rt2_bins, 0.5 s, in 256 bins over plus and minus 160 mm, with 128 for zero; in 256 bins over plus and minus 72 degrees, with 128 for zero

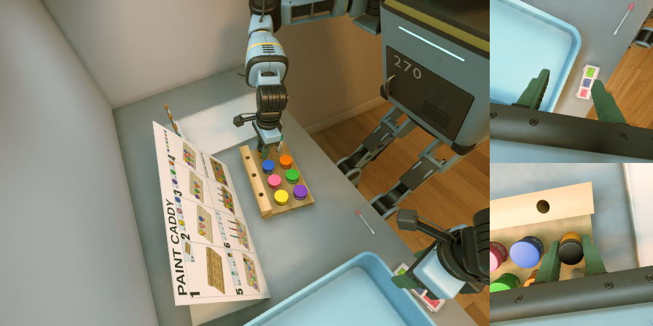R 519 -139 41, 14 -2 -99, -11 -99 1, 29. L 457 338 170, 2 -14 -99, -98 -20 1, 60. Base. Camera 748 329 683, -20 -56 -80, -90 43 -8

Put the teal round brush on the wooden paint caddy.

0 128 128 128 128 128 128 153 128 128 128 128 128 128 115 128 128 128
